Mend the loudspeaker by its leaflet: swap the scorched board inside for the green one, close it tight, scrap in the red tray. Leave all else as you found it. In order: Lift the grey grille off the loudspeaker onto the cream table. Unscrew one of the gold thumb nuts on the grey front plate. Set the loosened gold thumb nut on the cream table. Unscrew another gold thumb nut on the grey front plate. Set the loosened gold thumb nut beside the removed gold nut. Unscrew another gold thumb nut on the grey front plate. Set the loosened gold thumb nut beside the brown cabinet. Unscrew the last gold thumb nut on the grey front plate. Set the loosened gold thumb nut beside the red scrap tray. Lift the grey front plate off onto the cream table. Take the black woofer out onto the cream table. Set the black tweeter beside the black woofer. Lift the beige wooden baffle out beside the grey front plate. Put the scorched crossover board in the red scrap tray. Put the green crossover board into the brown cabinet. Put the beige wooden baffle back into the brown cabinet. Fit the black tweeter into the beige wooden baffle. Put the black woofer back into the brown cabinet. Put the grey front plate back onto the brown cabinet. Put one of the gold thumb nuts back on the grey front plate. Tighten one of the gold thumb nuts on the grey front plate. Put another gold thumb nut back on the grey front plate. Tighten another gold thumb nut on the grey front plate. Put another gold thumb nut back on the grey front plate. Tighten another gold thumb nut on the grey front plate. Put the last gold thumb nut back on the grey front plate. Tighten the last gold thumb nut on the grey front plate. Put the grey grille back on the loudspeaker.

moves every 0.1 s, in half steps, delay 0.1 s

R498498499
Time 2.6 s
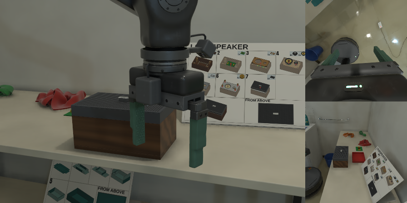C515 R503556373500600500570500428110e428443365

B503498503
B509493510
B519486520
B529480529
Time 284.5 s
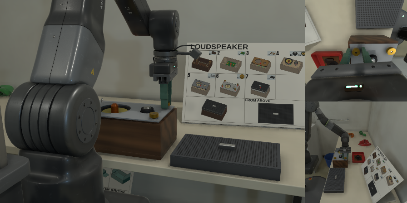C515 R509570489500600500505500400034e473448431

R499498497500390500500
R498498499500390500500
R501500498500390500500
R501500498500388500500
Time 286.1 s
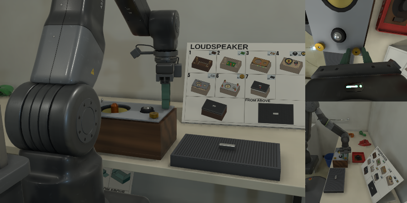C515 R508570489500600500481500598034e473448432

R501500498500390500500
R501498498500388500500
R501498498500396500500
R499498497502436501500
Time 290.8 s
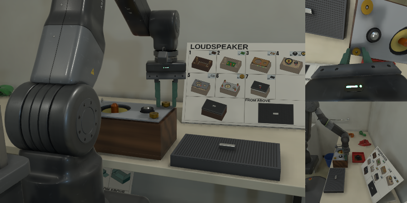C515 R509570489500600500400500503035e473448431

R499498497500412500500
R498498499500392500500
R498498499500390500500
R501500498500390500500
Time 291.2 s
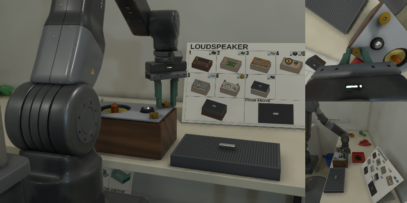C515 R508570489500600500423500436035e473448431

R501500498500390500500
R499498497500388500500
R499498497500388500500
R499498497500390500500
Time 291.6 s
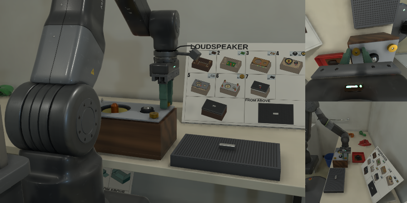C515 R509570489500600500494500400035e473448431

R500500500500390500500
R500498500500388500500
R499498497500388500500
R499498497500390500500
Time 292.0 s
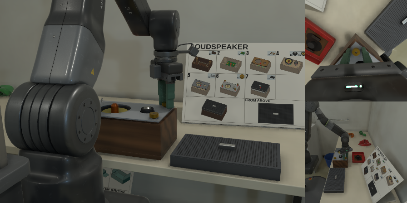C515 R509570489500600500562500421035e473448431

R499500497500390500500
R501500498500390500500
R499498497500390500500
R499498497500388500500
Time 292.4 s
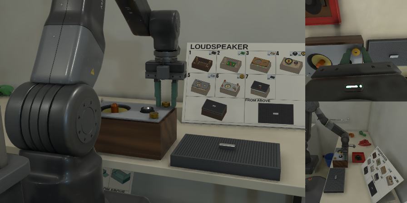C515 R509570489500600500600500501035e473448431

R498498499500388500500
R500500500501390498500
R501500498501390498500
R499498497500388500500
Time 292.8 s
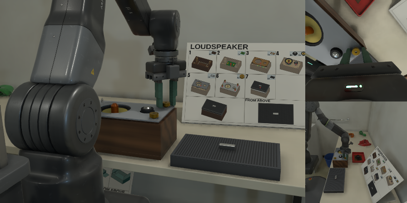C515 R509570489500600500574500567035e473448432

R499498497500388500500
R499498497500390500500
R499498497500390500500
R500498500500390500500
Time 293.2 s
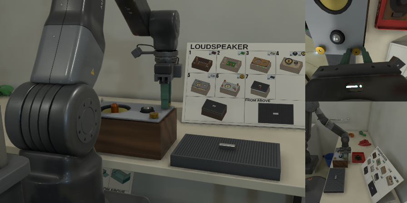C515 R509570489500600500491500600035e473448431

R500498500500390500500
R499500497500388500500
R499500497502396501500
R499498497502436501500
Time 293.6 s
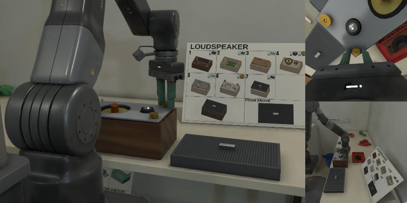C515 R508570489500600500428500569035e473448431

R501498498500476500500
hold
R498500499500500500466
R499498497
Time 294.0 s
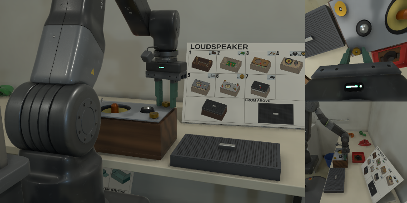C515 R508570489500600500416500554035e473448432

hold
hold
hold
hold
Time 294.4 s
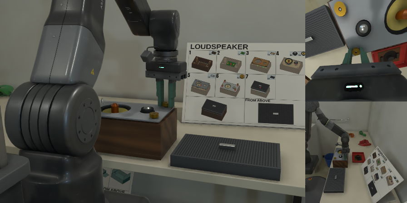C515 R509570489500600500416500554024e473448431

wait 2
R501498498500546500500
R501498498500592500500
R501498498500610500500
R501498498500610500500
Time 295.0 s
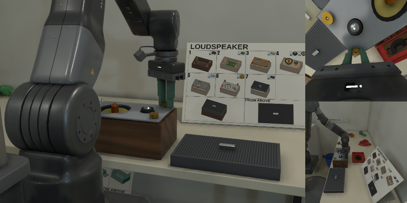C515 R509570489500600500464500593024e473448431

R501498498500610500500
R501498498500612500500
R501498498500612500500
R501498498500610500500
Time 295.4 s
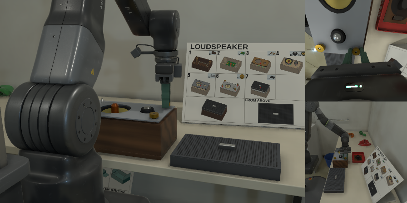C515 R509570489500600500535500594024e473448431

R501498498500610500500
R501498498500612500500
R501498498500612500500
R501498498500610500500
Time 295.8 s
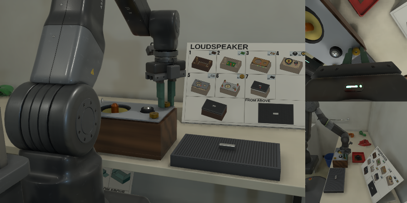C515 R509570489500600500592500538024e473448431

R501498498500610500500
R501498498500612500500
R501498498500612500500
R501498498500610500500
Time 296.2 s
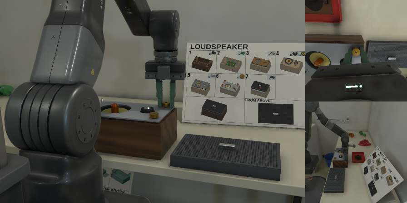C515 R509570489500600500591500458024e473448431

R501498498500610500500
R501498498500610500500
R501498498500612500500
R501498498500612500500
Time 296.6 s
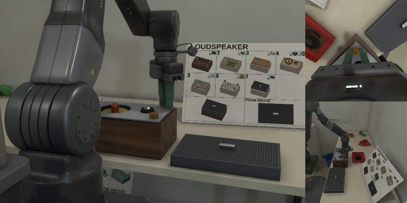C515 R509570489500600500521500402024e473448431

R501498498500610500500
R501498498500610500500
R501498498500612500500
R501498498500612500500
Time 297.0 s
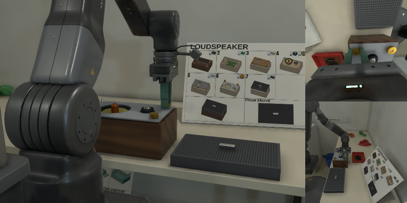C515 R509570489500600500452500412024e473448431

R501498498500610500500
R501498498500610500500
R501498498500612500500
R501498498500604500515
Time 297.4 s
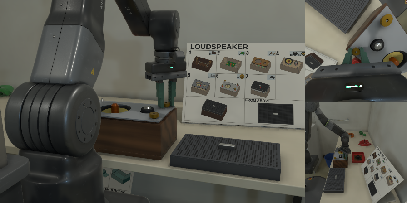C515 R509570489500600500403500476024e473448432

R501498498500566500510
hold
hold
R498498499
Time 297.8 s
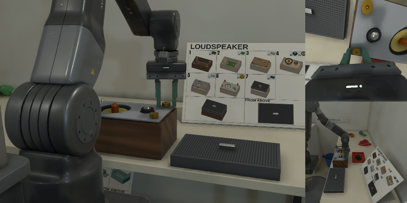C515 R509570489500600500400500505034e473448432

hold
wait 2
R499498497500454500500
R499498497500410500500
R499498497500390500500
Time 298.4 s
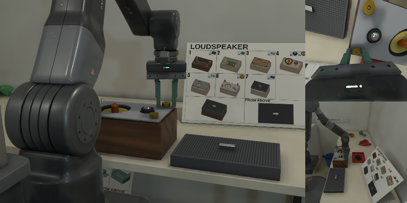C515 R509570489500600500402500482034e473448431

R499500497500390500500
R499500497500390500500
R501498498500388500500
R500498500500388500500
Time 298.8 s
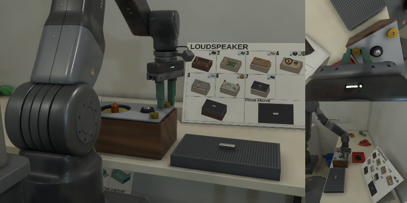C515 R509570489500600500446500416034e473448431

R500498500500390500500
R499500497500390500500
R499498497500390500500
R499498497500388500500
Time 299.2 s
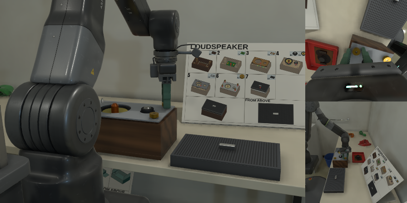C515 R509570489500600500525500403034e473448431

R499498497500388500500
R499500497500390500500
R501498498500390500500
R500498500500390500500
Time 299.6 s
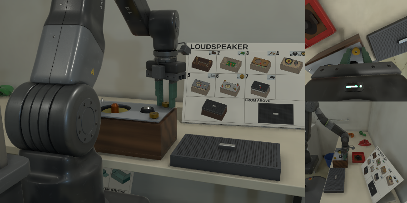C515 R508570489500600500588500452034e473448431

R500498500500390500500
R499500497500388500500
R499500497500388500500
R499498497500390500500
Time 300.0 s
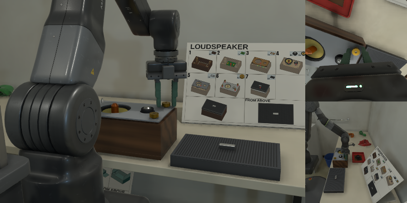C515 R509570489500600500595500532034e473448431

R499498497500390500500
R499498497500388500500
R501500498500388500500
R500500500501390498500
